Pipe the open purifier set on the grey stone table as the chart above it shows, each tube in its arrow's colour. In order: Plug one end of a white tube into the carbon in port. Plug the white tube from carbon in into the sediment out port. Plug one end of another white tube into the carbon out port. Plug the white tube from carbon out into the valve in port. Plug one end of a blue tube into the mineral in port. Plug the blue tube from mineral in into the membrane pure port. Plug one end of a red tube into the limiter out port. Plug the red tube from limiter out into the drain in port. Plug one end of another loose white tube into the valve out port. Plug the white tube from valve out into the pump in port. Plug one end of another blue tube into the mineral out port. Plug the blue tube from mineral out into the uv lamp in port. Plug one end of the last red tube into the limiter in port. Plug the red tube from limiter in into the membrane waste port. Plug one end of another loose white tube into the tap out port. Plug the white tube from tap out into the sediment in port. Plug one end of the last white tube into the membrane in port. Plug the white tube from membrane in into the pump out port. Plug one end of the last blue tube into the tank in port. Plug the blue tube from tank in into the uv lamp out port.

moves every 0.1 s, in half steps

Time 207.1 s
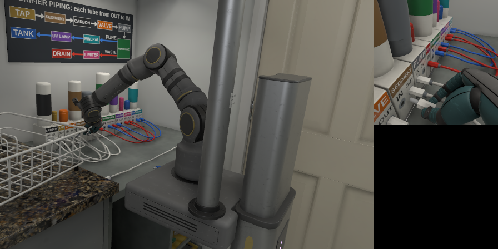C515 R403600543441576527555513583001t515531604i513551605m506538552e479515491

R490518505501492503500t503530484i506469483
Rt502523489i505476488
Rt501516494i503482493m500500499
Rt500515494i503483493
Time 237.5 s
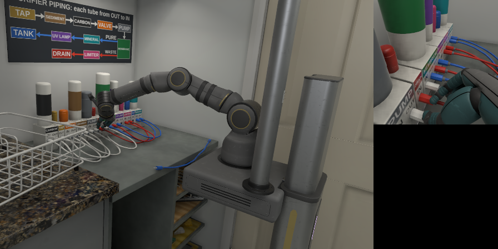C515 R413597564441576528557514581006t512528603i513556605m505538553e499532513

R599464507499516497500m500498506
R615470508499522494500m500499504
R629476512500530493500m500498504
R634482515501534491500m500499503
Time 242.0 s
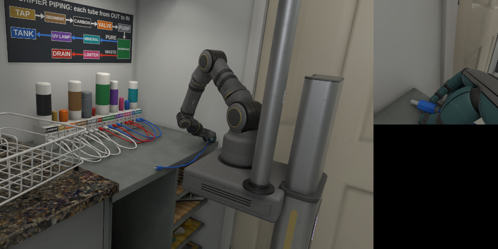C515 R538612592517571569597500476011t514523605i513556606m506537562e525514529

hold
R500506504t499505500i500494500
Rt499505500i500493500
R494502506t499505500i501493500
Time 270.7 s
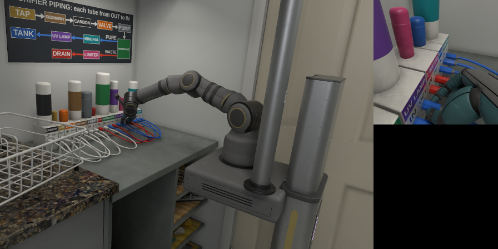C515 R429601600440575528556514582000t510534601i513554605m505538553e508537530

R485500502499496502500
R491502504500496500500
R497502505
R501502506501498498500
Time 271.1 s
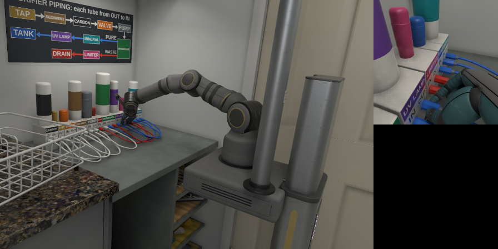C515 R430601600440575528556514582000t510533602i513553605m505538553e509536530

R506504506
hold
hold
Ri506472485
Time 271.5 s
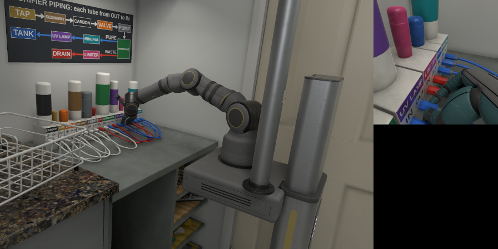C515 R430602600440575528555513582001t512531602i513551604m505538553e510535530

R500502504t504527485
hold
Rt503521491i504478490
Rt501508498i501492498
R502502504t500499500i500501500
hold
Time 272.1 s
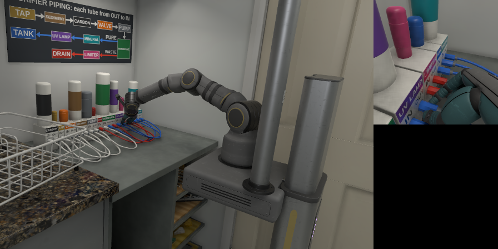C515 R430602600440575528555514582004t512528603i513551605m505538553e510535530

R502500504
R505494503
R509482501
R521462497i500501500
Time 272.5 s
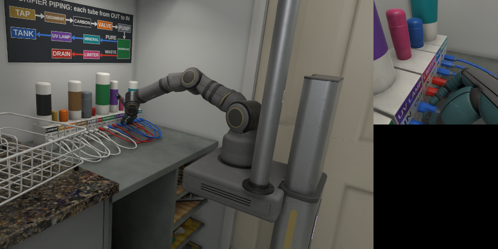C515 R431600600440575528555514582005t512528603i513552604m505538553e510534530

R535442489t501503499
R546432479t501498501i500502500m500498510
R555430473t501502500i500497499m500498508
R560434464t501497501i500501500m500499508
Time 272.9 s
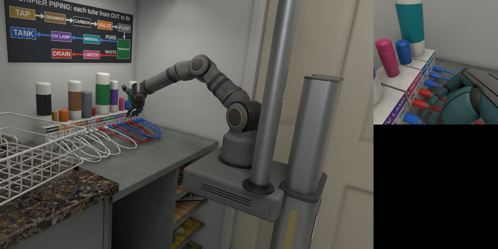C515 R439589596440575528555514582003t513529603i513552604m506536560e517521529

R566438458t501504499i501495499m500501502
R568444455t501509497i501491497m500500498
R567448452t501510497i501489497
R563456455t500494502i499505502m500500502
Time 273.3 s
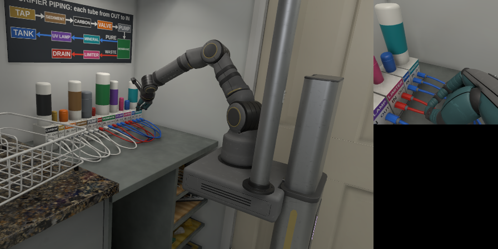C515 R451579589440575528555514582000t514535601i514545602m506536559e527507523

R557464458t499490503m500500502
R542474470
R527482479m500500501
hold
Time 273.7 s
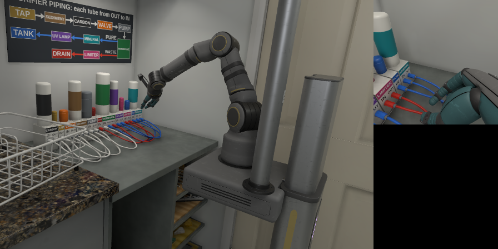C515 R458575583440575528555514582007t513525604i513553605m506536562e533500516

hold
hold
hold
Rt500494500i500506500
Rt500489500i500512500
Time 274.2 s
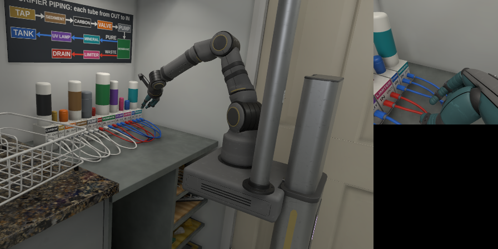C515 R458575583440575527555514582011t513523604i513556605m506536562e533499515

Rt500484500i500516500
Rt500482500i500518500
Rt500481500i500518500
Rt501483500i500516500
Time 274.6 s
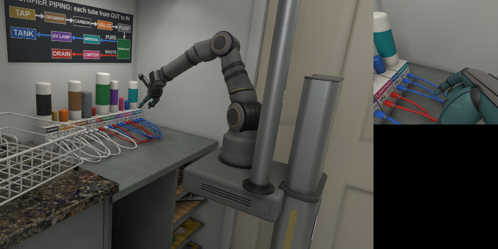C515 R458575583440575527555514582042t512502605i513577606m506536562e533499515

Rt500484498i500515498
Ri500509498
hold
Rt500498500
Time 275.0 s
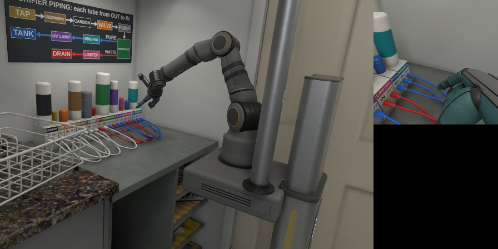C515 R458575583440575527555514582060t513490603i513588604m506536562e533499515

Rt500499500
hold
hold
hold
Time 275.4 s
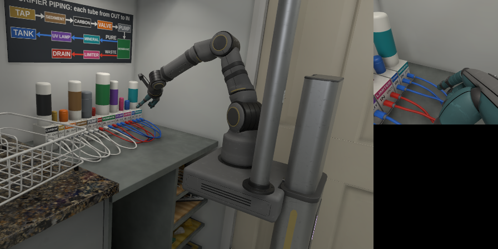C515 R458575583440575527555514582060t513489603i513588604m506536562e533499515

hold
hold
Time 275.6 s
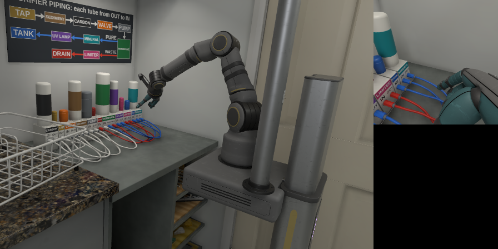C515 R458575583440575527555514582060t513489603i513588604m506536562e533499515

hold
hold
hold
hold
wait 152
done
